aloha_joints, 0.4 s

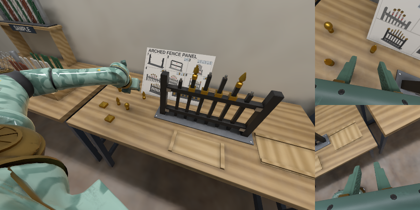R joints 127 96 -73 120 138 -123 -113, 408 -463 394, 50 0 -86, 0 -100 0, 28. L joints 68 78 -67 111 63 -75 -90, 556 475 145, 58 28 -77, 43 -90 -1, 47. Torso joints 233. Base. Head 35 44. Camera 180 48 551, 59 42 -69, 58 -82 0
[1.182, 1.369, -1.165, 1.934, 1.104, -1.303, -1.579, 0.43, 2.211, 1.668, -1.279, 2.089, 2.412, -2.139, -1.971, 0.26, 0.233, 0.000, 0.000, 0.000, 0.616, 0.764]

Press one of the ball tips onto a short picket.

[1.130, 1.341, -1.162, 1.575, 1.051, -0.979, -1.862, 0.43, 2.211, 1.667, -1.279, 2.090, 2.412, -2.140, -1.970, 0.26, 0.233, 0.000, 0.000, 0.000, 0.616, 0.764]
